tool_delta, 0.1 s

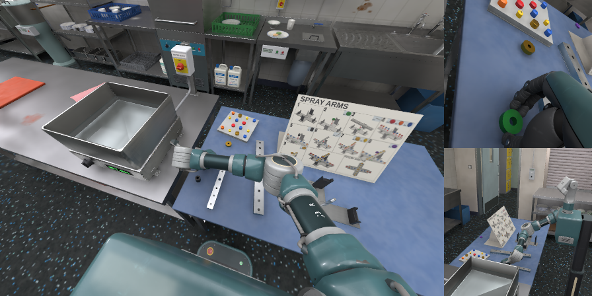R -68 630 359, 0 100 0, 73 0 68, 30, tips 15 22 124, 23 69 125, 6 66 125, -10 40 66, -22 39 60. Base. Head 18 54. Camera 646, 0 81 59, 100 0 0

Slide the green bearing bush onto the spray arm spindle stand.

R500499497500500500483t500509499i500495500m500500500r500500498l501500498 B500500500
